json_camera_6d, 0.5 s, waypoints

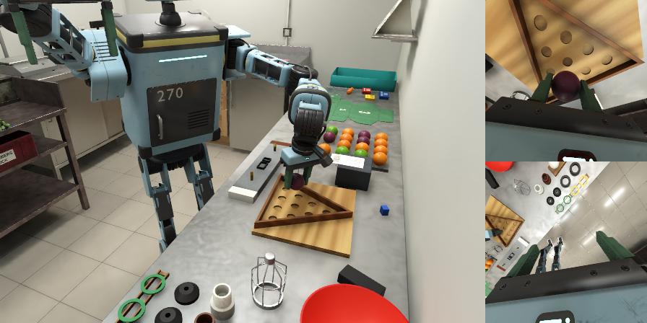R -274 -178 522, 5 91 41, -83 26 -49, 110. L 161 63 962, -6 80 59, -92 19 -34, 50. Base. Camera 608, 0 -88 -47
{"right": {"position": [-0.274, -0.178, 0.522], "rotation": [0.555, 0.311, -0.771, -0.830, 0.264, -0.491], "gripper": 0.110}, "left": {"position": [0.161, 0.063, 0.962], "rotation": [0.387, 0.563, -0.730, -0.920, 0.189, -0.343], "gripper": 0.050}, "base": [0.000, 0.000, 0.000]}

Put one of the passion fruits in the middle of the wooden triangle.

{"right": {"position": [-0.274, -0.178, 0.523], "rotation": [0.555, 0.312, -0.771, -0.830, 0.264, -0.491], "gripper": 0.110}, "left": {"position": [0.160, 0.070, 0.962], "rotation": [0.380, 0.565, -0.732, -0.924, 0.186, -0.335], "gripper": 0.045}, "base": [0.000, 0.000, 0.000]}
